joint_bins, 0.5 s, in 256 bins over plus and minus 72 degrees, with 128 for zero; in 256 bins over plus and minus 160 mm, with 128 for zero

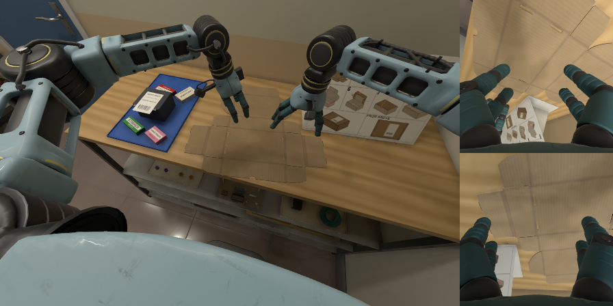R joints 98 21 -98 79 98 -87 -36, 523 -69 1022, -1 -1 -100, -6 100 -1, 112, tips 19 -66 131, 19 66 131, -19 66 131, -19 -66 131. L joints 92 42 -90 94 -84 75 88, 531 122 1028, 11 -26 -96, 80 60 -7, 67, tips 19 42 130, 19 -41 130, -19 -41 130, -19 41 130. Torso joints 737. Base. Head 17 57. Camera 121 20 1423, 51 15 -84, 29 -96 0

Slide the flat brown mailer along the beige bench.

115 98 122 100 124 138 122 255 128 128 128 128 128 128 128 128 128 128 128 128 121 134 129 114 133 118 176 131 128 124 118 128 130 118 128 130 118 128 126 118 129 128 128 128 128 128
